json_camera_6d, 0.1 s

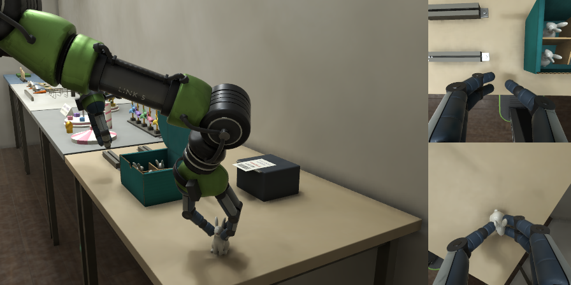R 7 154 728, 25 84 49, 93 -7 -36, 11, tips 0 -15 146, 12 14 147, -12 14 147. L -294 -4 1103, 18 90 39, 41 29 -86, 17, tips 0 18 145, 12 -16 146, -12 -16 146. Base. Camera 382, 0 -97 -25
{"right": {"position": [0.007, 0.154, 0.728], "rotation": [0.265, -0.542, 0.798, 0.932, -0.067, -0.356], "gripper": 0.011, "thumb": [0.000, -0.015, 0.146], "index": [0.012, 0.014, 0.147], "middle": [-0.012, 0.014, 0.147]}, "left": {"position": [-0.294, -0.004, 1.103], "rotation": [0.892, -0.319, 0.319, 0.413, 0.291, -0.863], "gripper": 0.017, "thumb": [0.000, 0.018, 0.145], "index": [0.012, -0.016, 0.146], "middle": [-0.012, -0.016, 0.146]}, "base": [0.000, 0.000, 0.000]}

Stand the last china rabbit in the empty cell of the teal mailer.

{"right": {"position": [0.007, 0.154, 0.728], "rotation": [0.266, -0.542, 0.798, 0.932, -0.067, -0.356], "gripper": 0.000, "thumb": [0.000, -0.014, 0.145], "index": [0.012, 0.012, 0.146], "middle": [-0.012, 0.013, 0.146]}, "left": {"position": [-0.294, -0.004, 1.103], "rotation": [0.892, -0.320, 0.319, 0.413, 0.291, -0.863], "gripper": 0.017, "thumb": [0.000, 0.018, 0.145], "index": [0.012, -0.017, 0.146], "middle": [-0.012, -0.017, 0.146]}, "base": [0.000, 0.000, 0.000]}
